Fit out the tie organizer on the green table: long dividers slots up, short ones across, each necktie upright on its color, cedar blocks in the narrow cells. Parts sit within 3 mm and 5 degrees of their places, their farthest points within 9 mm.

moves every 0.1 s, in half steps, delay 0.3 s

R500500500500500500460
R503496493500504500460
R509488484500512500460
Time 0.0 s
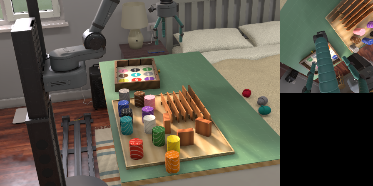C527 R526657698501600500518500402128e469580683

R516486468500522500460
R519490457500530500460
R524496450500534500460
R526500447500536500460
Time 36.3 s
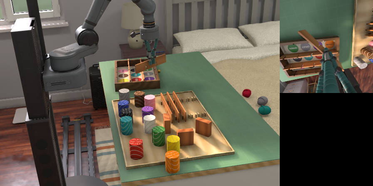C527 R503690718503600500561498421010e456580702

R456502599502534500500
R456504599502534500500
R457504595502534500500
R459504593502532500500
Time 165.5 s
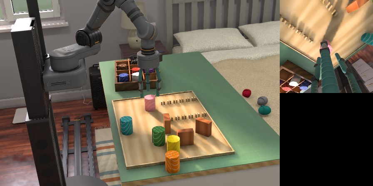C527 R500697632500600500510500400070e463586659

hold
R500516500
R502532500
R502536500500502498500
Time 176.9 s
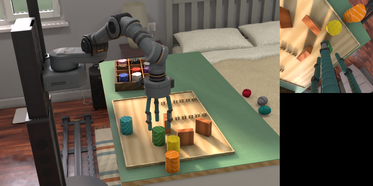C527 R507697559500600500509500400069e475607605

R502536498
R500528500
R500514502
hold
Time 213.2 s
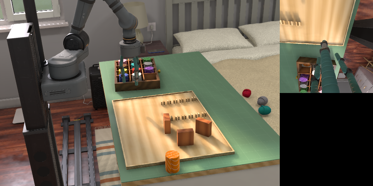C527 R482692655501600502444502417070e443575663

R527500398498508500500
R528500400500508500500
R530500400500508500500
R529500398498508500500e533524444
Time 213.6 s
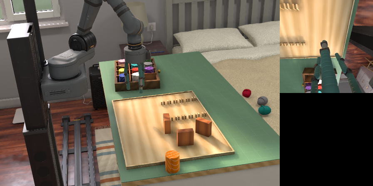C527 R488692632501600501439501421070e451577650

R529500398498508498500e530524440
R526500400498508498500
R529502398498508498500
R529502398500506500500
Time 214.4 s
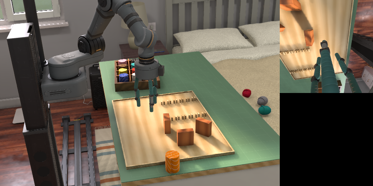C527 R500692587500600501430501428070e467587621

R529502398500508498500
R527502396498508498500
R527504398498508498500
R527504398498506498500
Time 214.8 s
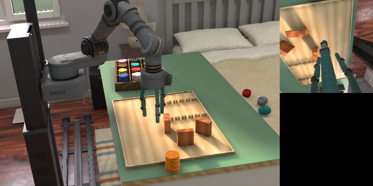C527 R506693564500600501426501433070e474594603

R529504398498506498500
R527506398500508498500
R526508404500508498500
R523508415498506498500
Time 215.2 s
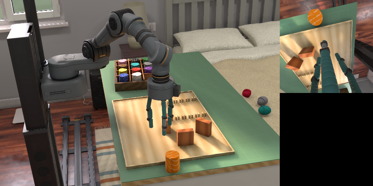C527 R511693542499600501423500437070e479604585

R520508432498504498500
R515510454
R509514474499502496500
R506508489
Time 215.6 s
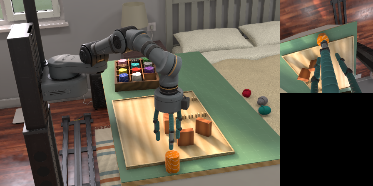C527 R516695522499600501419499441070e482616567

R503502497
hold
hold
hold
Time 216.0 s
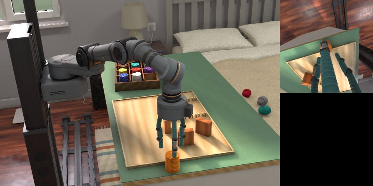C527 R518697517500600501419500442070e481620563

R500514500
R500528502
R500534502
R502532502
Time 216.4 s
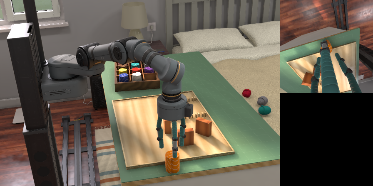C527 R518697517501600500419501442070e482620563

R500526500
R500520498
hold
hold
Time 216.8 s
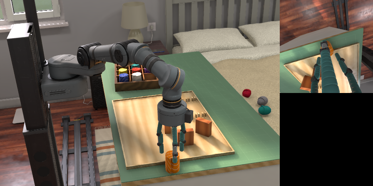C527 R518705517500600500419501442070e482623563

hold
R500500502500500500472
hold
hold
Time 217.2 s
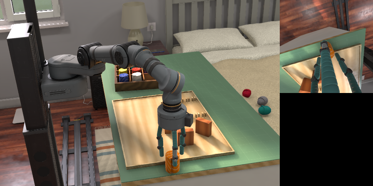C527 R518706517500600500419501442070e482624563

hold
hold
hold
hold
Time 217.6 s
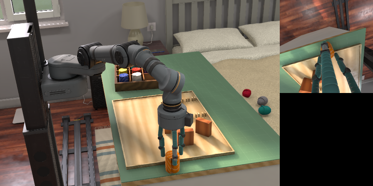C527 R518706517500600500419501442053e482624564

R500500500500500500497
hold
hold
hold
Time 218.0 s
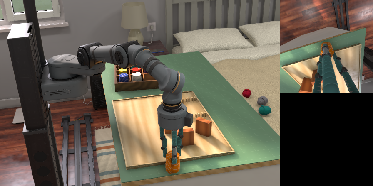C527 R518706517500600500419501442042e482624564

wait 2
R500476500
R499450504
R497438525e496460529
R495438552
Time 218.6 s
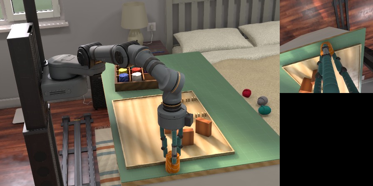C527 R518706517500600500419501442039e482622564

R494446579
R492456596
R489466603
R490472604
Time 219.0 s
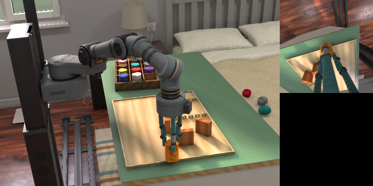C527 R517693525501600500419501442039e481611574

R490478606
R490480606
R488482607
R488484607
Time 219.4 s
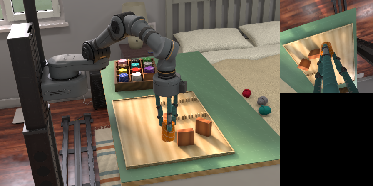C527 R516686547501600500419501442039e478598595

R490488606
R490490606
R491490608
R490490606
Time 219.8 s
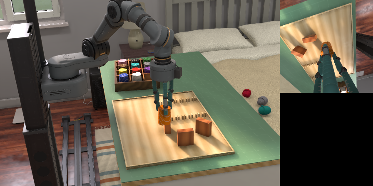C527 R514682570501600500419501442039e473589613

R490492604
R490492606
R490494606
R490494606
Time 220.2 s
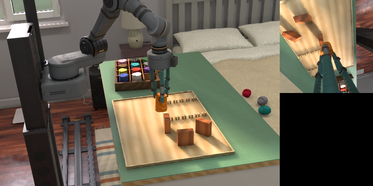C527 R512680594501600500419501442039e468583630

R490494604e475494563
R490496604
R488498607
R490498606
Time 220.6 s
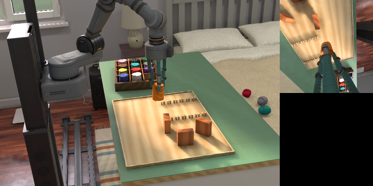C527 R510679617501600500418501442039e461580645

R492498604
R492500604
R490500604
R490500606
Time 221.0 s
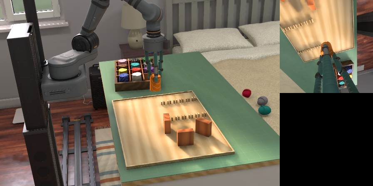C527 R508678641501600500418501442039e455578658

R490502606
R492502604
R492504604
R490506604
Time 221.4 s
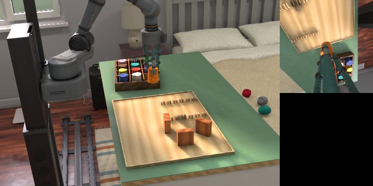C527 R506678664501600500418501442039e452578668

R492508604
R492510598
R494512585
R494516567
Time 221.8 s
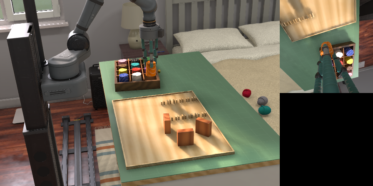C527 R504679688501600500418501442039e451580679

R495520542e499518525
R498520521
R499512506
hold
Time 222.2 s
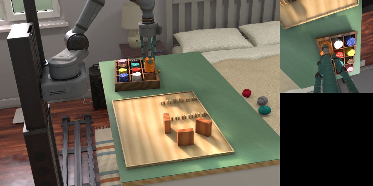C527 R502683705501600501419501442039e452584686

hold
hold
hold
R500500500
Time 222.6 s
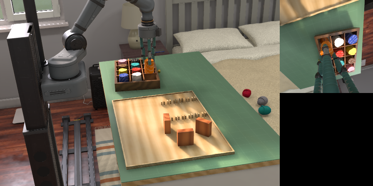C527 R502685706501600501418501442039e452585687

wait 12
R500502500
R502520502
R506540501498500500500
R506556501
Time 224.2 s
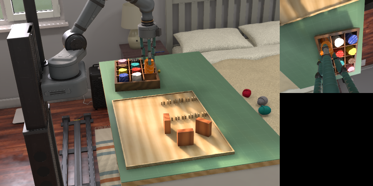C527 R502685706501600501419502442039e452585687

R502560502
R498552500
R498540500
R500528500
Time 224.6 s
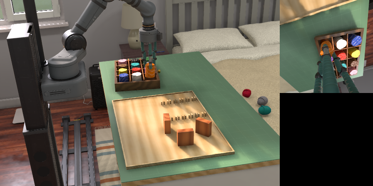C527 R503695707500600500418500442039e457590689

R502520500500500498520
R500510500
hold
hold
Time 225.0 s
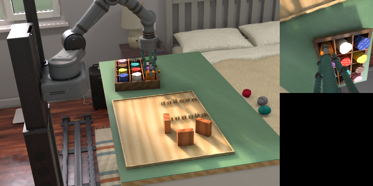C527 R503703707501600500418501442039e459593690

hold
hold
hold
hold
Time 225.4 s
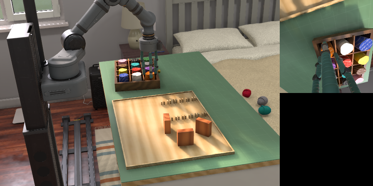C527 R503704707501600500418501442059e459593691

R500476500
R501456496500500500493
R508456480
R516470460500498500500
R525482435500496502500
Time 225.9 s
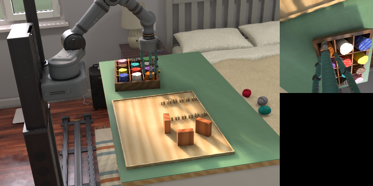C527 R503700707501600500419501442059e457591690

R532490413500496502500
R538494402500494500500
R538496400500494500500
R538496400500496500500
